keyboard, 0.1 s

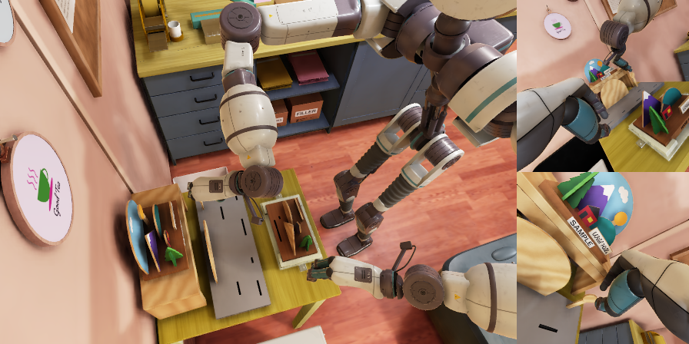R -156 879 477, -29 86 42, -96 -26 -12, 7, tips 22 38 153, 24 78 155, 9 55 93. L 179 892 239, -45 88 15, 88 46 -9, 13, tips 21 -41 153, 30 -74 155, 6 -75 154. Base. Camera 1039, 1 85 53, 100 -1 0

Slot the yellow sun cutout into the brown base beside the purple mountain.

R> a7 f6 w1 x1
